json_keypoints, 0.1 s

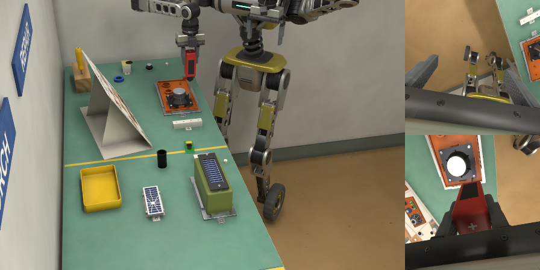R 362 -123 229, 1 -1 -100, -69 73 -1, 42. L 356 191 386, 0 0 -100, 0 -100 0, 110. Base. Camera 2006 805 1090, -74 -39 -54, -47 88 1
{"right": {"points": [361.3, -121.8, 348.9, 383.6, -145.5, 229.3, 341.2, -100.5, 228.5]}, "left": {"points": [355.9, 190.7, 505.9, 356.0, 125.6, 385.9, 355.7, 255.6, 385.8]}, "base": [0.0, 0.0, 0.000]}

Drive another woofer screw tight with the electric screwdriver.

{"right": {"points": [358.4, -120.3, 348.9, 377.1, -140.3, 229.2, 341.4, -102.3, 228.6]}, "left": {"points": [355.8, 190.8, 505.7, 355.9, 125.7, 385.8, 355.6, 255.7, 385.6]}, "base": [0.3, 0.0, 0.000]}
